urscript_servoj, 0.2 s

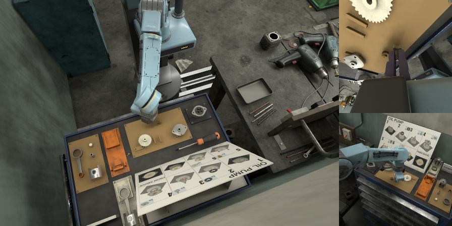R joints 20 47 -3 66 -20 80 0, 652 -237 40, 1 0 -100, -72 -69 0, 6. Torso joints 525. Base. Camera 988 -299 874, -37 17 -91, 35 94 3
servoj([0.3556, 0.8136, -0.0497, 1.1463, -0.3548, 1.3891, 0.0068])
rq_move(233)
set_torso([0.525])
set_base([0.000, 0.000, 0.0000])

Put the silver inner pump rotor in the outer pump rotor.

servoj([0.3370, 0.7923, -0.0465, 1.1391, -0.3714, 1.4244, -0.0111])
rq_move(255)
